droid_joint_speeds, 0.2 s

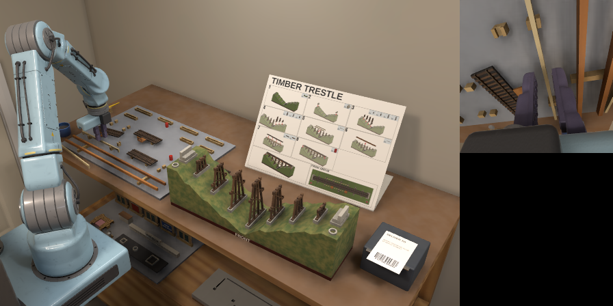R joints -54 34 -21 107 5 48 101, 442 308 49, 1 0 -100, -100 0 -1, 16. Torso joints 513. Base. Camera -320 -878 851, 64 53 -55, 63 -78 -2

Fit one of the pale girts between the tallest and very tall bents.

[-0.07, 0.07, 0.01, -0.06, 0.03, -0.01, 0.08, 0.78, 0.000, 0.000, 0.000, 0.00]
